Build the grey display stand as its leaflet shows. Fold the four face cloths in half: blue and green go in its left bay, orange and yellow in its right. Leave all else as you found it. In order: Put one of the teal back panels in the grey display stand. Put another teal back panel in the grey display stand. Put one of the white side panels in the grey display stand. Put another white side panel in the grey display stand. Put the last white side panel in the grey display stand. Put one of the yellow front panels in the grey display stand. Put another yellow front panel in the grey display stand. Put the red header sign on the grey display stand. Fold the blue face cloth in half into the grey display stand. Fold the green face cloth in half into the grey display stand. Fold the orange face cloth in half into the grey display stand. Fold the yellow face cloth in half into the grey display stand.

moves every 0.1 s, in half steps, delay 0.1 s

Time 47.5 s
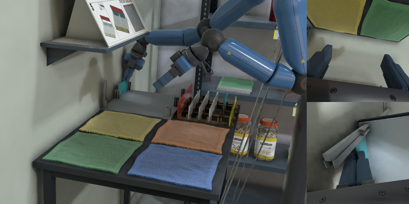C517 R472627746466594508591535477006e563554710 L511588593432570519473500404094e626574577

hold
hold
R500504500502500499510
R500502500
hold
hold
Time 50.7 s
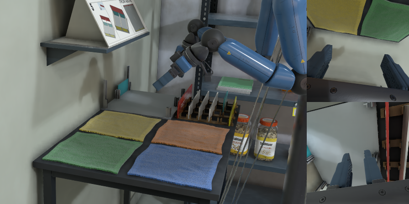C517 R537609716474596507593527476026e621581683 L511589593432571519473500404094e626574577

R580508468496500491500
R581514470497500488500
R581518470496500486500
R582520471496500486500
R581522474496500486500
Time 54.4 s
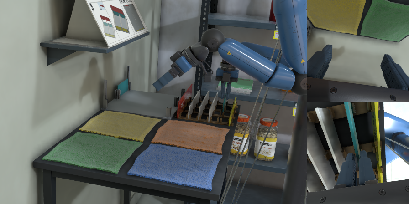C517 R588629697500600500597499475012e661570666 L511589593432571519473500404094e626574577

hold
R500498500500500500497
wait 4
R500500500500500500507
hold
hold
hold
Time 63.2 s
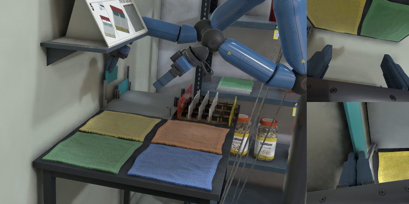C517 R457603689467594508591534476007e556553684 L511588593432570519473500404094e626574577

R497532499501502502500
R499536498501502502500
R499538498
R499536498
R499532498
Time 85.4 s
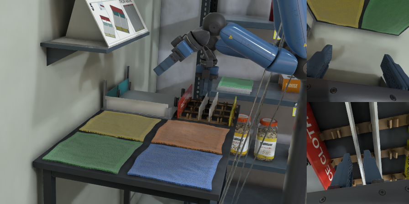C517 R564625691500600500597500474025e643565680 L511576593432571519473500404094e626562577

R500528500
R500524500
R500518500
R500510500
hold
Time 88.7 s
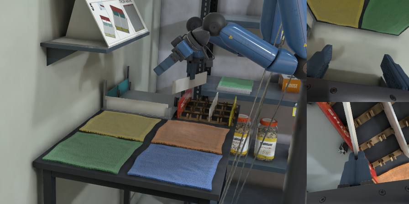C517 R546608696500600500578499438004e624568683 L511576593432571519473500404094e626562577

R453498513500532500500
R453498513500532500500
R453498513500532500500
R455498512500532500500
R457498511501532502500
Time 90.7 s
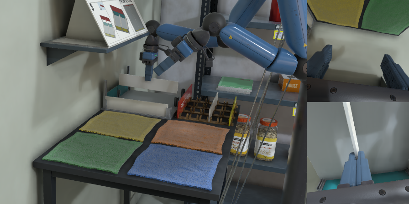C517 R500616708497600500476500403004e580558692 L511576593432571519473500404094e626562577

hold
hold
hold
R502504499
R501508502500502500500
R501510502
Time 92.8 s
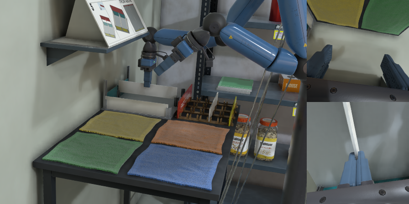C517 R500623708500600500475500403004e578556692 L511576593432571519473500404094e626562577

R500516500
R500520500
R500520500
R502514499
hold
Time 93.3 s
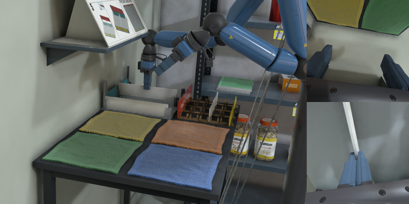C517 R500626708500600500475500403004e577556692 L511576593432570519473500404094e626562577

R500504500
hold
R500504500
R500510500
R500518500
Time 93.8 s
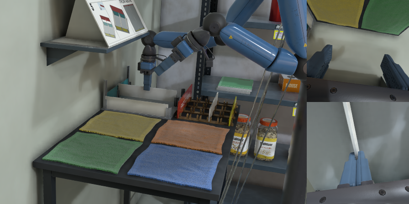C517 R500627708500600500475500403004e577556692 L511576593432570519473500404094e626562577

R500520500
R500518500
R500516500
R502512499
R502512499
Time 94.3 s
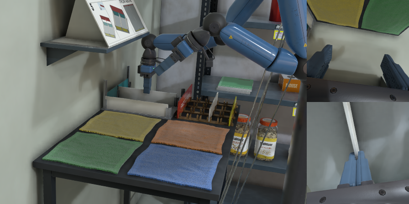C517 R500630708500600500475500403004e576556692 L511576593432570519473500404094e626562577

R500512500
R500512500
hold
hold
R500508500500500500520
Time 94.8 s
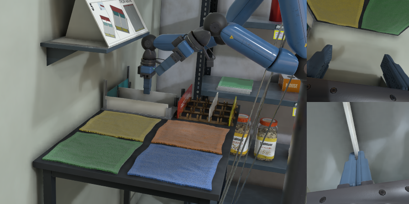C517 R500631708500600500475500403004e576555693 L511576592431570519473500404094e626562577

R500504500
R500502500
R500500500
hold
hold
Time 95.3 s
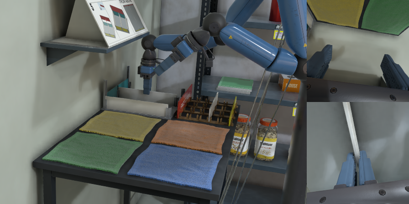C517 R500631708500600500475500403018e576556692 L511576593432571519473500404094e626562577

hold
hold
hold
R502482499
R506462499
R514450496500496500500
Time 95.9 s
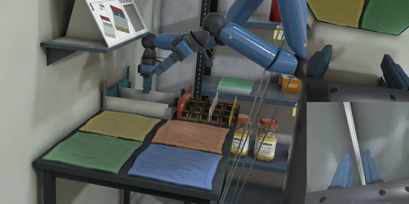C517 R500628708500600500475500403024e577556692 L511576593432571519473500404094e626562577

R522448494500492500500
R532460492503482501500
R542478490503472501500
R545488488501468502500
R545490488502468504500
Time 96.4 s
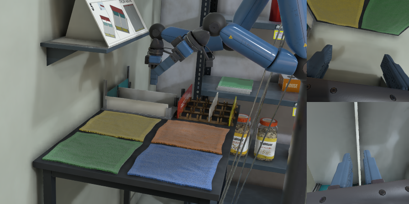C517 R508618706499600501491501400024e586561690 L511576593432571519473500404094e626562577

R545490488503468503500
R545490488503470501500
R545490488501470502500
R546490485501468502500
R547488487503468503500
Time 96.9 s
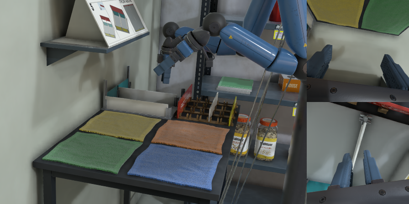C517 R521615703495600502521503402024e600565687 L511576593432571519473500404094e626562577

R545488488503470503500
R545492488501470502500
R544494486501468502500
R547498487502468499500
R549500486501470497500
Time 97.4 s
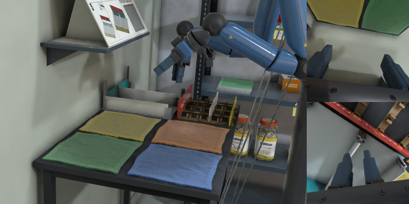C517 R534612699492600502549506413024e614568684 L511576593432571519473500404094e626562577

R549504486501470497500
R549508486500468496500
R549508486500468496500
R549508486500470496500
R549508486500470496500
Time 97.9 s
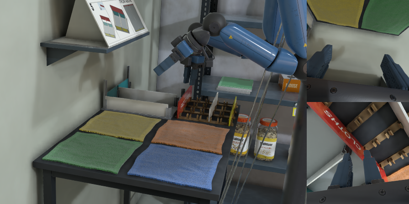C517 R547614696495600501573504432024e627568682 L511576593432571519473500404094e626562577

R549508486500468496500
R549508486499468498500
R551508486499470498500
R551508487500470496500
R550510488500470496500
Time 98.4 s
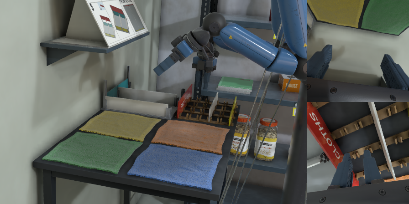C517 R561616692498600500590502457024e640566680 L511576593432571519473500404094e626562577

R549516486501474497500
R547524487501478497500
R539530489
R529530491
R515518495500500500500
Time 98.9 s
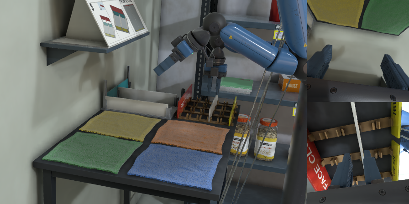C517 R573622689500600500597500474024e652563679 L511576593432571519473500404094e626562577

hold
R500500500
hold
hold
R500508500
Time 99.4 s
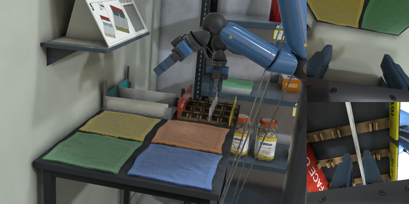C517 R574624689500600500597500474024e654562679 L511576593432571519473500404094e626562577

R501516502
R501524502
R500530500
R498526501
R498518501
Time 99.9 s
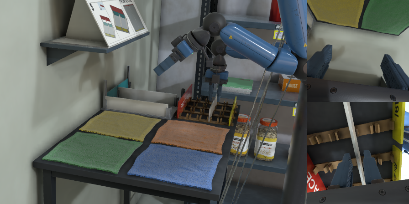C517 R575630689500600500597500474024e653562679 L511576593432571519473500404094e626562577

R500510500
hold
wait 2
R500498500500500500494
hold
hold
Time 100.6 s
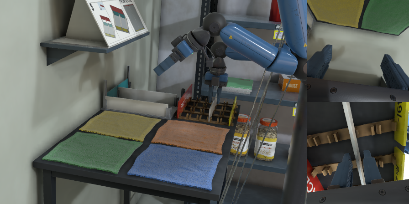C517 R575632689500600500597500474024e653562679 L511576593432571519473500404094e626562577

R500500500
R500500500500500500494
hold
R500500500500500500496
hold
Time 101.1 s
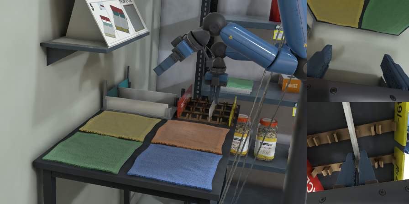C517 R575632689500600500597500474007e653562679 L511576593432571519473500404094e626562577

R500500500500500500497
hold
hold
hold
hold
R500500500500500500504
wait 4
R500482500
R500464500
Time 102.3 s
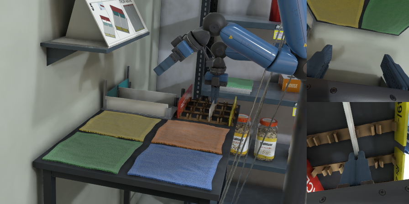C517 R575632689500600500597500474004e653562679 L511576593432571519473500404094e626562577

R500446500
R500432500
R497428503
R491436509
R479452516500510500500
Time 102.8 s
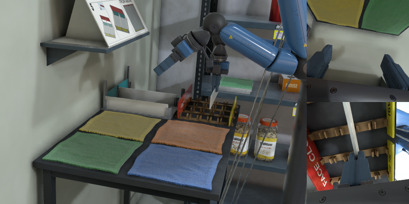C517 R574616689500600500597500474004e653562679 L511576593432570519473500404094e626562577

R470468525500522500500
R459482534499528498500
R450492540499530498500
R447498544500532500500
R447498544501534502500
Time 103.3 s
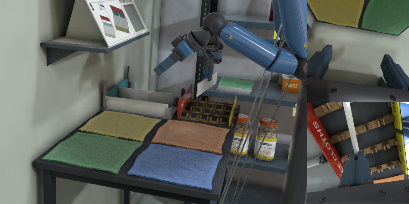C517 R565608697501600499590499456004e640566678 L511576593432571519473500404094e626562577

R447498544502534499500
R447498544502532499500
R447496544501532502500
R447496544501532502500
R449498543500532500500
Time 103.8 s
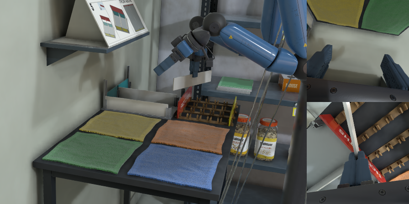C517 R550608709500600500571500430004e623568682 L511576593432571519473500404094e626562577

R453500541500532500500
R457500542500532500500
R460500542500532500500
R462500542501532502500
R464500541503532501500
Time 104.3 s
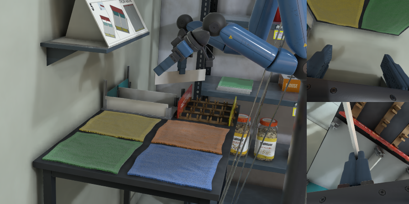C517 R537608721501600499546499411004e608567689 L511576593432571519473500404094e626562577

R466500540502532499500
R466502540500532500500
R463502539500532500500
R463500539500532500500
R466500540501532502500
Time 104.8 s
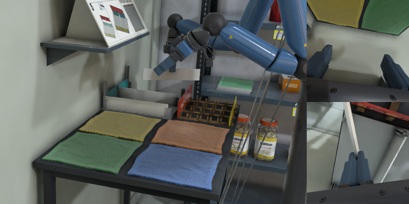C517 R527609732501600500517499401004e596564696 L511576593432571519473500404094e626562577

R466502540501532502500
R466502540500532500500
R465506538500532500500
R467522533500526500500
R468536526500518500500
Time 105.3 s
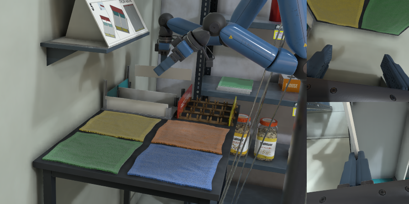C517 R517610743500600499485499401004e586558704 L511576593432571519473500404094e626562577

R475538518503512501500
R483532510503506501500
R493518503
R498504501
hold
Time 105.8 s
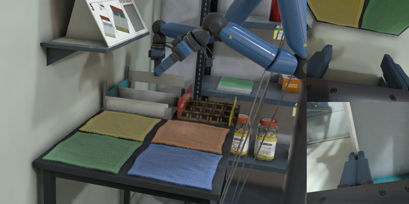C517 R511619747501600500475500403004e580554707 L511576593432571519473500404094e626562577

hold
R498498501
R496500502498502501500
R496502502
R496506502
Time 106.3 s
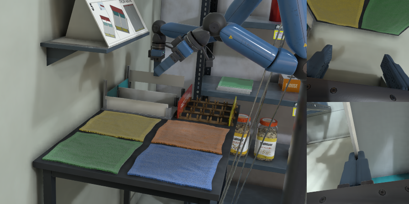C517 R510619748500600499474499403004e579554708 L511576593432571519473500404094e626562577

R497506499
R497506499
R498510501
R498512501
R500510500
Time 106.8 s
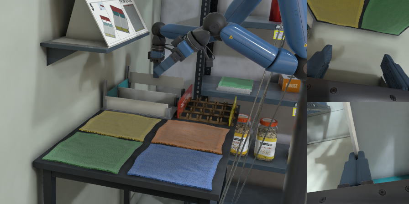C517 R510621748500600499474499403004e579553708 L511576593432570519473500404094e626562577

R500510500
R500512500
R500510500
hold
hold
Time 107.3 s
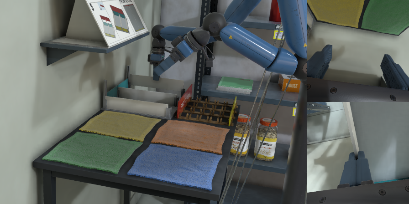C517 R510624748500600499474499403004e578553708 L511576593432571519473500404094e626562577

hold
R500508500
R500518500
R500520500
R500518500
R500516500
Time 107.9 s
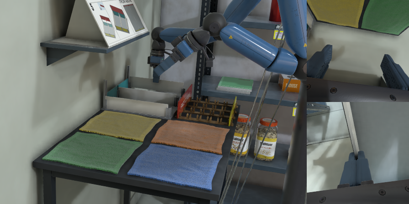C517 R510627748500600499474499403004e578553709 L511576593432571519473500404094e626562577

R500516500
R500512500
R500508500
R500508500
R500510500
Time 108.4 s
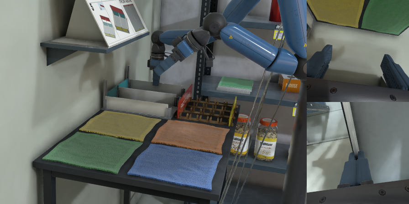C517 R510631748500600499474499403004e577552709 L511576593432570519473500404094e626562577

hold
hold
R500506500500500500520
R500504500
R500502500
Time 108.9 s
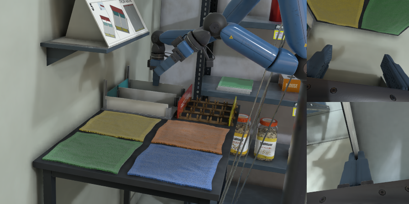C517 R510631748500600499474499403004e577552709 L511576592432570519473500404094e626562577

R502500499
hold
hold
hold
hold
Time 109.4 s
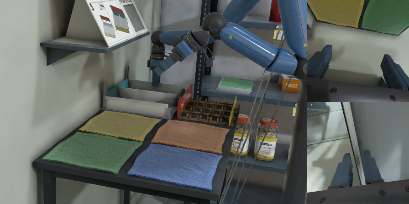C517 R510631748500600499474499403024e577552709 L511576593432571519473500404094e626562577

hold
hold
R502482499
R505462498
R510448493501496502500
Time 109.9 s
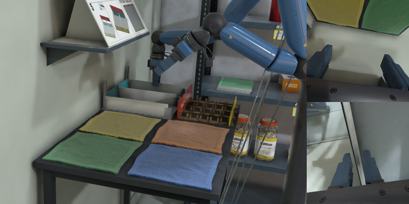C517 R510630748500600499474499403024e578553709 L511576593432571519473500404094e626562577

R518446485501490502500
R528460474501480502500
R534478464503472501500
R539488460503468501500
R539490460501468502500
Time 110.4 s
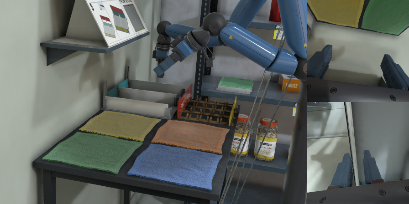C517 R516618742498600501488501401024e587559703 L511576593432571519473500404094e626562577

R539490460502468504500
R538490458502468504500
R538488458501470502500
R539488460503470501500
R539490460503468503500
